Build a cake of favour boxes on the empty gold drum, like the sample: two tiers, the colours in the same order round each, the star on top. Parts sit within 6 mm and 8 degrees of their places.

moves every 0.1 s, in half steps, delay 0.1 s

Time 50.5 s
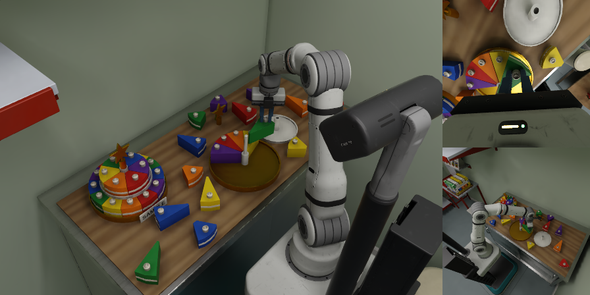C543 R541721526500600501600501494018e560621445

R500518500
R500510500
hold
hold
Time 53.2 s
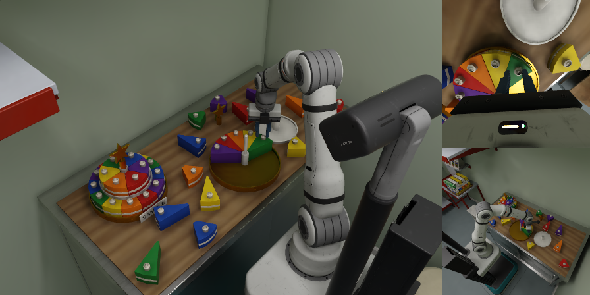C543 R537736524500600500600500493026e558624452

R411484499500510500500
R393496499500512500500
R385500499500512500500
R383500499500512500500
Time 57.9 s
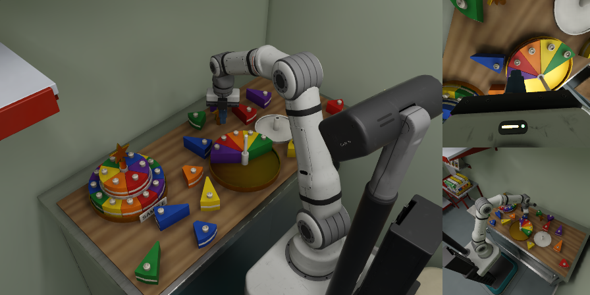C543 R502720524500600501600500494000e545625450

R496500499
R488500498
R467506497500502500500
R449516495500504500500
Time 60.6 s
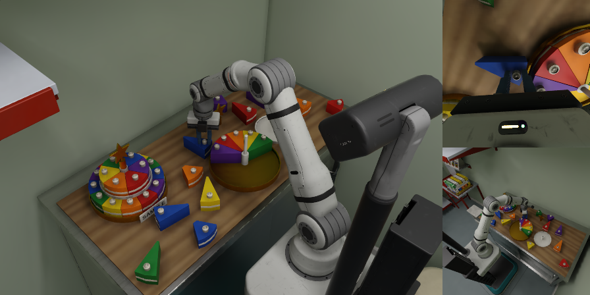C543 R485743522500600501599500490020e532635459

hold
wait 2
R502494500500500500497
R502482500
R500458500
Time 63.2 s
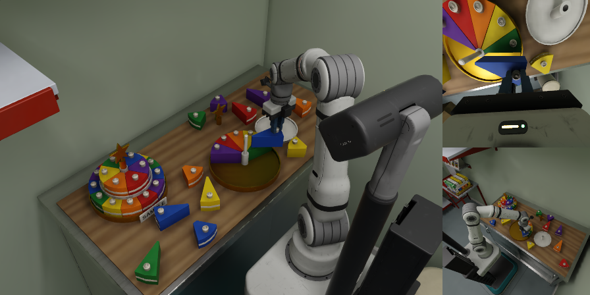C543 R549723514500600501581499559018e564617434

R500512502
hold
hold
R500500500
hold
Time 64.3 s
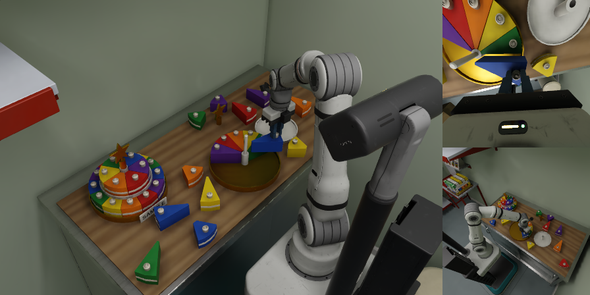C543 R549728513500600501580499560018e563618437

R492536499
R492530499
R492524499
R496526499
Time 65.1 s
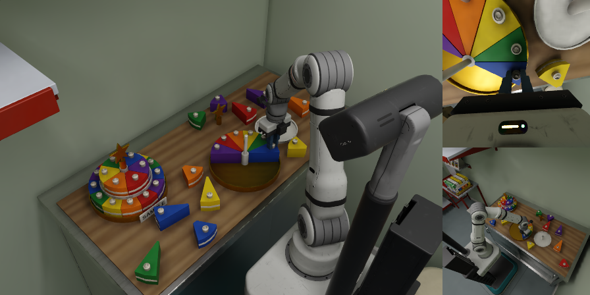C543 R547740513500600501580499560018e561620445

hold
hold
R500500500
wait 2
R500492500
R500482502
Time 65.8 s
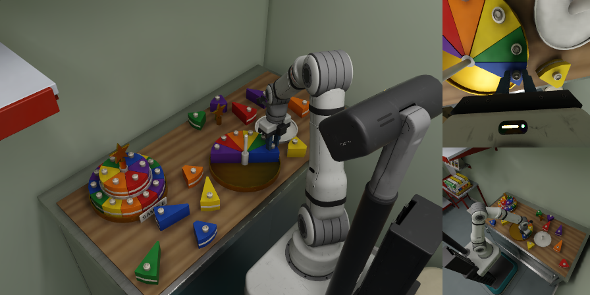C543 R547741513500600501580499560026e561621445

R500468512502502502500
R502460528502504502509
R502466552502506502500
R501480575503508504500
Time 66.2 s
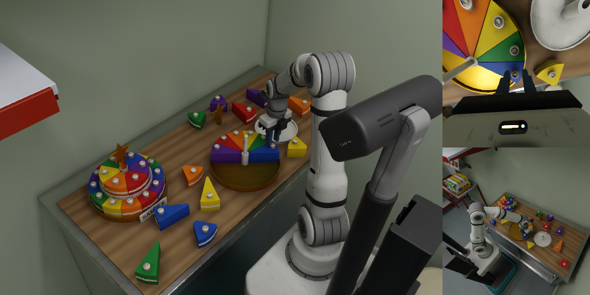C543 R547735516500600502581499559028e562620443

R501494593505510503500
R503498603507512503500
R501500607507512503500
R502502609507512503500
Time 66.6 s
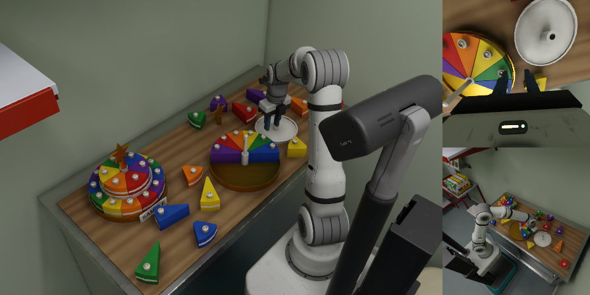C543 R547732534498600504585500553035e561624454

R501502607507512503500
R501500607507512503500
R501498607507512503500
R501500607508512503500
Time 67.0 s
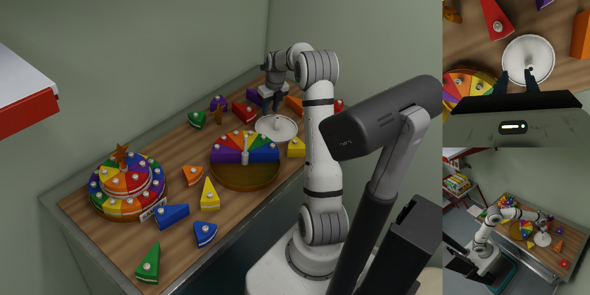C543 R547732556496600508589500546035e561633469

R501500607508512503500
R501500607508512503500
R501500607508512503500
R501502601507512503500
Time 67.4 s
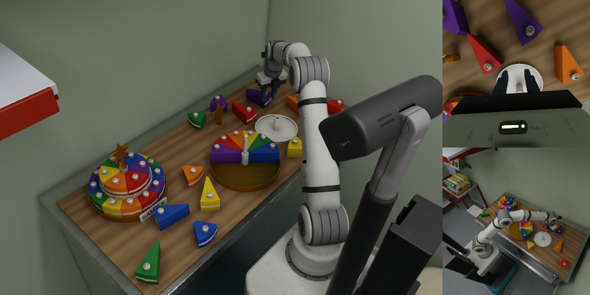C543 R548732579495599514593500538035e561646483

R500500585506510501500
R502502568506508501500
R502504544
R501512522
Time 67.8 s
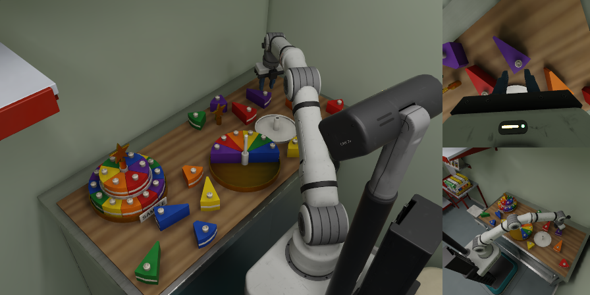C543 R548733597495598518595500531035e560662495

R499510508
R500506502
hold
hold
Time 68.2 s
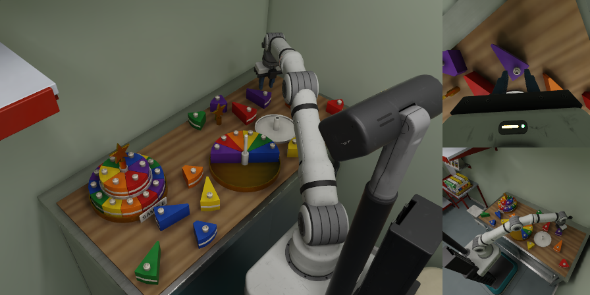C543 R548734600495598519595500530035e560666497

hold
R500512500500502500500
R500526500
R500536500
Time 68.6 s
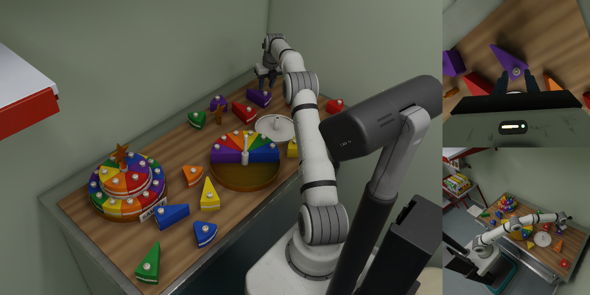C543 R548736600495598519596500529035e560666497

R500536500502500500494
R500526500
R500514500
R500506500
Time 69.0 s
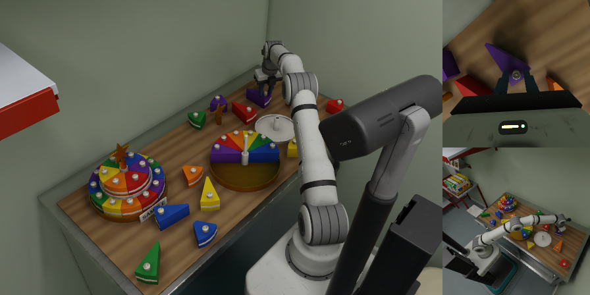C543 R548743600495598519596499529029e560668498

hold
hold
R500498500500500500486
hold
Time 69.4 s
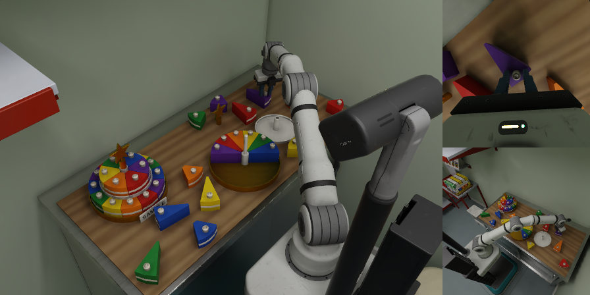C543 R548743600495598519596499529025e560668498

hold
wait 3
R500496498
R501492496
R500478484500498500500
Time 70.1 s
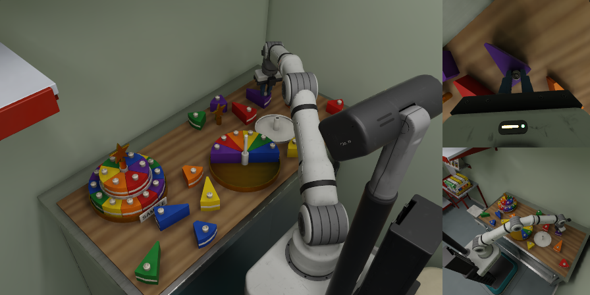C543 R548743600495598519596499529018e560668498

R502466469
R500450445500494500500
R501442423500492500500
R501438409500492500500
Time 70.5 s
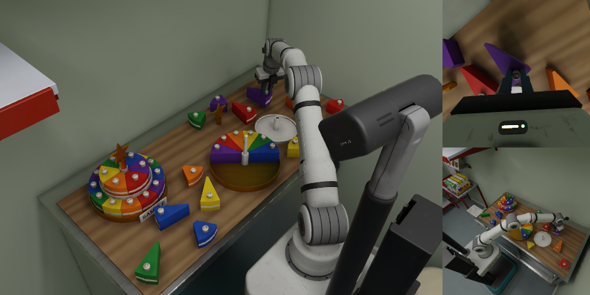C543 R548735592494598519595499532018e561658492

R500440405498492500500
R502450401498490500500
R501460397498490500500
R500472391498490500500
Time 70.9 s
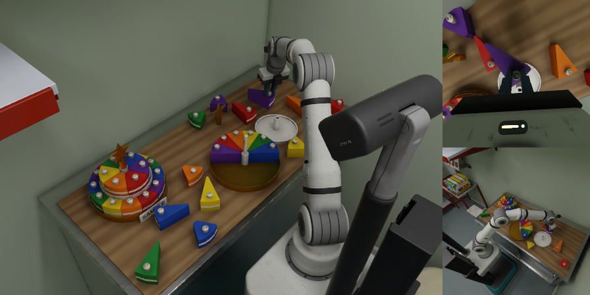C543 R548724572493598519592499538018e562639475

R500484391498490500500
R500494391500488500500
R500496391500488500500
R502498389498490500500
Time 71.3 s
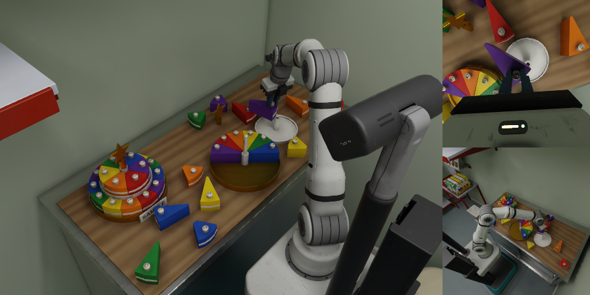C543 R548721549491598519589499545018e563626457

R502500389498490500500
R502500389498490500500
R500498389498488500500
R500498391498488500500
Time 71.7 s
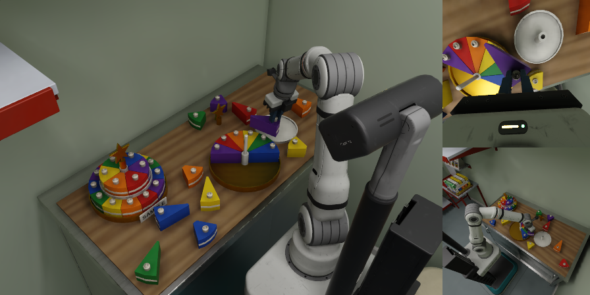C543 R549721525490598517586500552018e565618438

R501498395498490500500
R501498407498492500500
R501500423500492500500
R501502449
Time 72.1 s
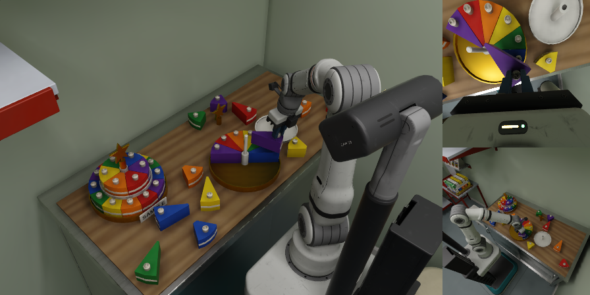C543 R549721505489598516582500558018e567614419

R500504474
R501512490
R500520498498500498500
R500516500
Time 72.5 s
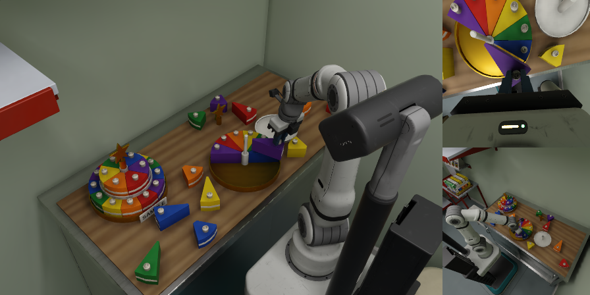C543 R549723499489598516581500559018e568614413

R500510502
hold
hold
hold
R500508500500498502500
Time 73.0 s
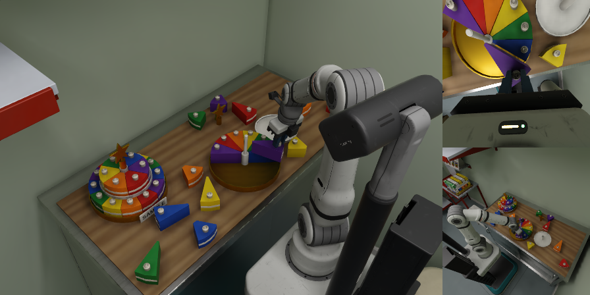C543 R549725499489598516581499559018e568614415

R500518498
R498528498
R496534501
R494536503
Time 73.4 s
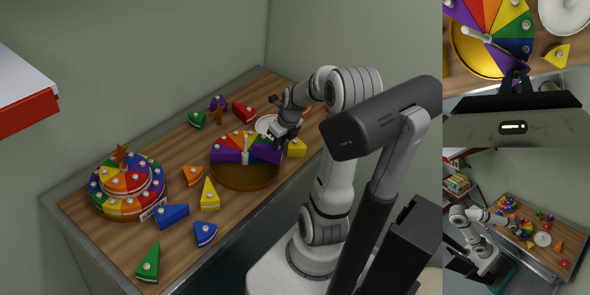C543 R549729499488598516580500560018e567614417

R492534503
R492530503502500500500
R494526503
R496526501
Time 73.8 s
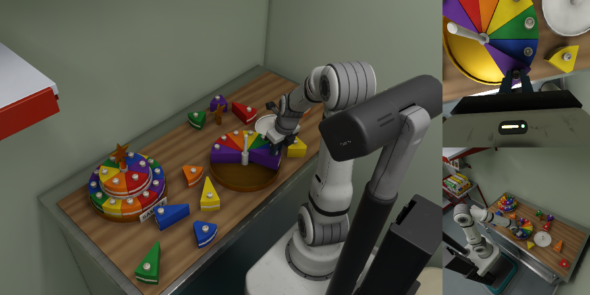C543 R548736500488598516580499560018e566615423

R498526500
R500518500
R500508500500500500508
R500502500
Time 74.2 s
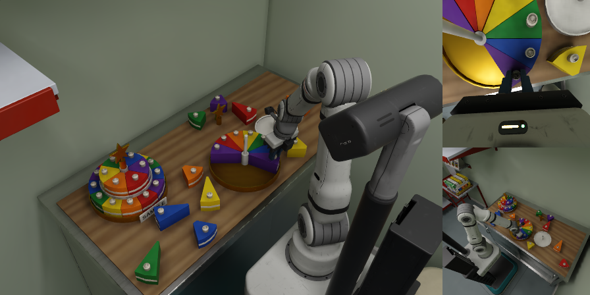C543 R547740500488598516580499560018e565615428

hold
hold
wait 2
R500492500
R500482500
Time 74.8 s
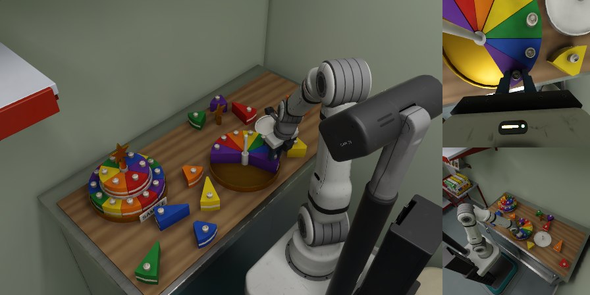C543 R547741500488598517580499560026e565616428

R501468504
R497462510498500500509
R492470531498498498500
R486486555495496497500
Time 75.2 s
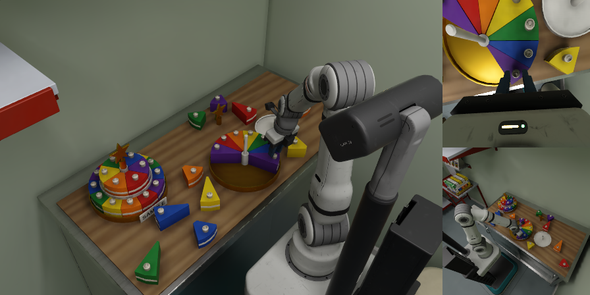C543 R547735501488598516580500560026e566615424

R479498580495494497500
R476502597495494495500
R475500603493494495500
R473500605493492495500
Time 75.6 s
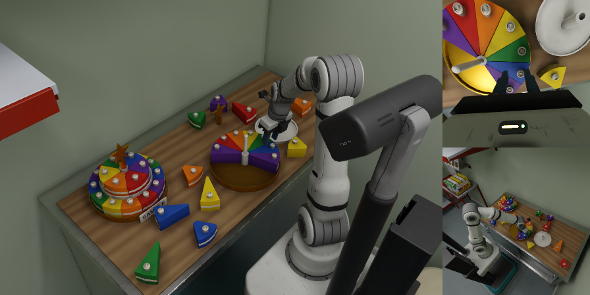C543 R543733516491599513578499563035e563618437

R473500607495492495500
R473500607495492495500
R473500605495494495500
R475502605495494495500
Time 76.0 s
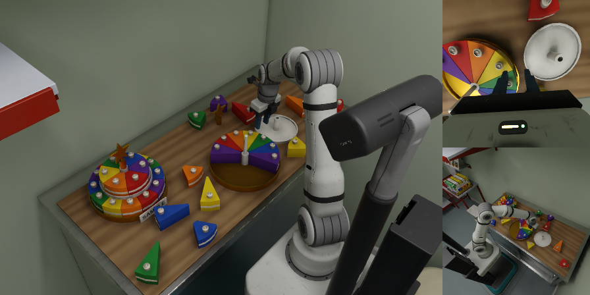C543 R537733538494600507574500567035e558626457

R475500605495492495500
R475500603495492495500
R477500592497494496500
R481500576497496496500
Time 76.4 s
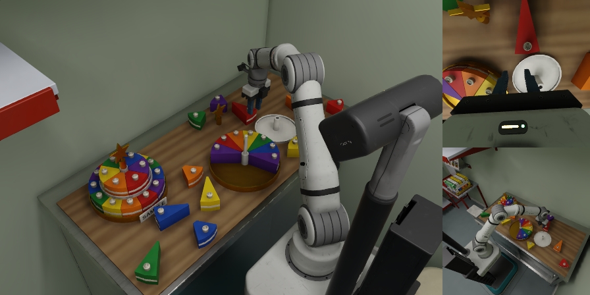C543 R532733560498600502571500571035e553640475

R489502548
R494508525500498500500
R497508510
R499506504
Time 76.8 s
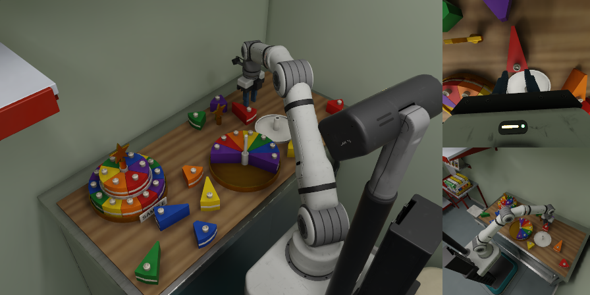C543 R529734571500600500569500572035e551650484

hold
hold
hold
R500512500
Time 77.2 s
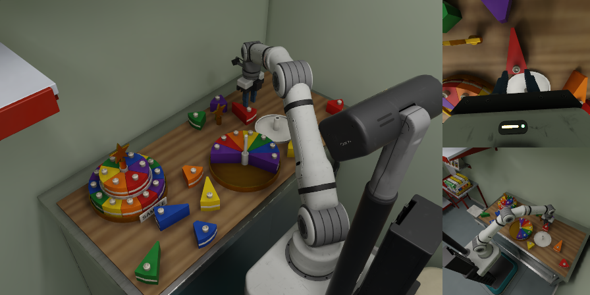C543 R529735572500600501569500572035e551650485

R500526500
R500536500
R500536500500500498494
R500528500
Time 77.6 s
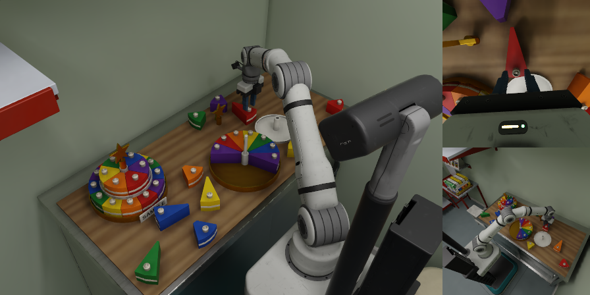C543 R529741572500600501569500572035e550652486

R500516498
hold
R502500500
hold
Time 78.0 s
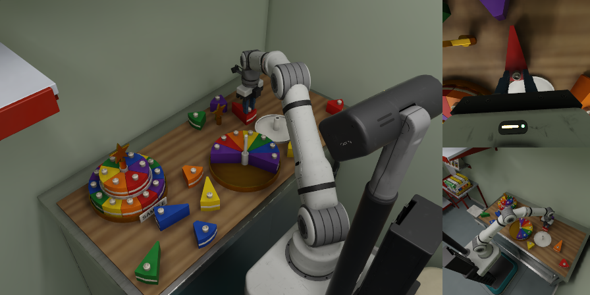C543 R529744571500600501569499572029e550653487

R500500500500500500486
hold
hold
hold
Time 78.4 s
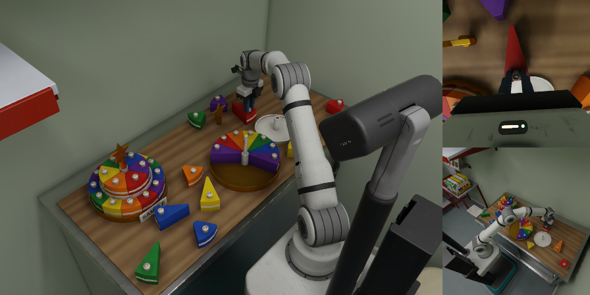C543 R529744571500600501569499572018e550653487

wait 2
R500492500
R501482496
R504458483
R507438467
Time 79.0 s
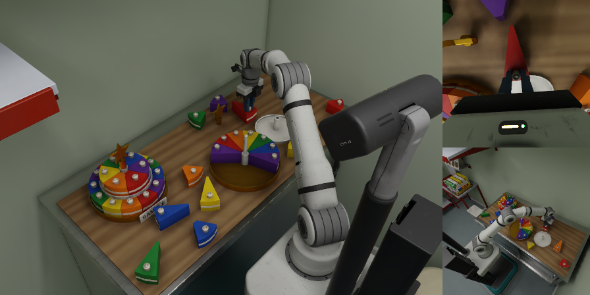C543 R529741571500600501569499572018e550652486

R516424445
R524424428
R534434414
R541452407
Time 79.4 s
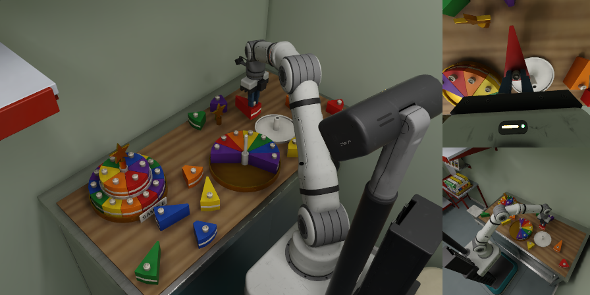C543 R533726559500600501569499572018e553640475

R548472402
R552488399
R552496397
R548498396
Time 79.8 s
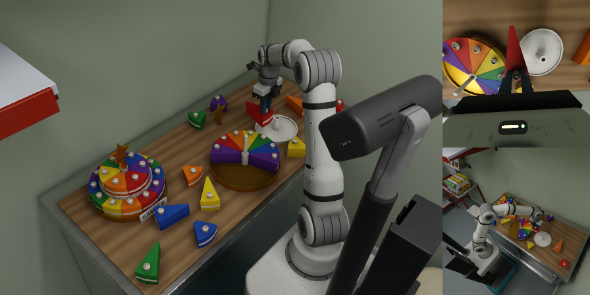C543 R543722538500600501569499572018e559626457

R541500393
R533500390
R518498388
R502498389
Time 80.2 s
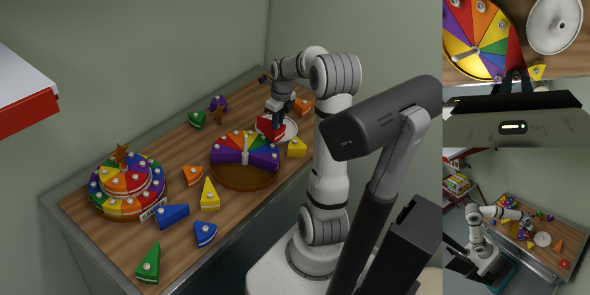C543 R551722516500600501569499572018e564618438

R484500391
R471500397
R463498414
R464498434
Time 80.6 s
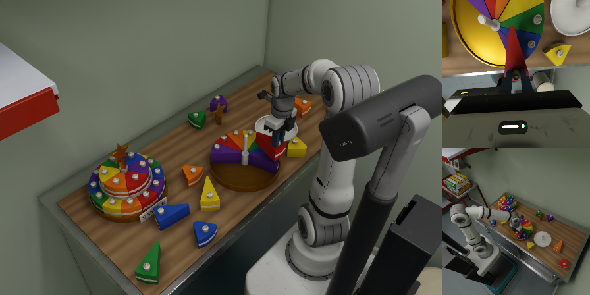C543 R547722494501600501569499572018e566614419

R474500461
R485502482
R493512495
R498520498
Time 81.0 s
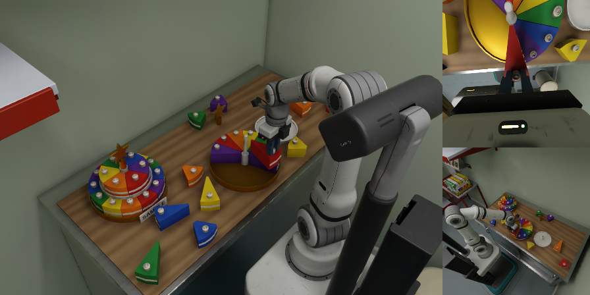C543 R543722486500600501569499572018e568614412

R500518500
R500510502
hold
hold
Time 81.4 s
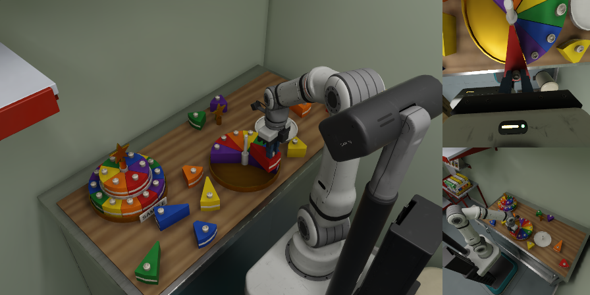C543 R542725486500600501569499572018e567614414

hold
R498508498500500502500
R497518496
R498528498
R498532500
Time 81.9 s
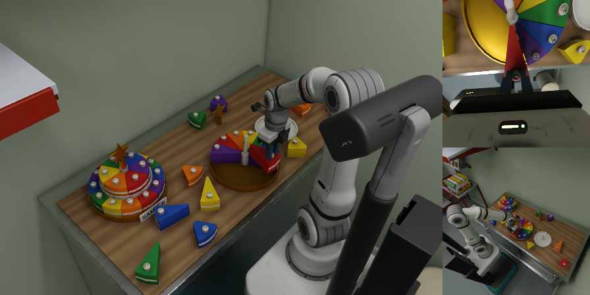C543 R542727486500600501569500572018e567614415

R497536505
R495536507
R495530507
R495526507
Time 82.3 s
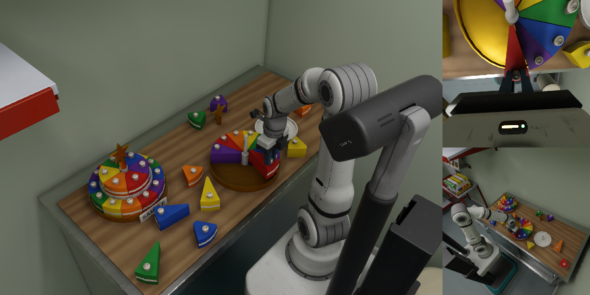C543 R541734487500600501569500572018e565614421

R499524504
R500524502
R500518500
R500510498500500500510
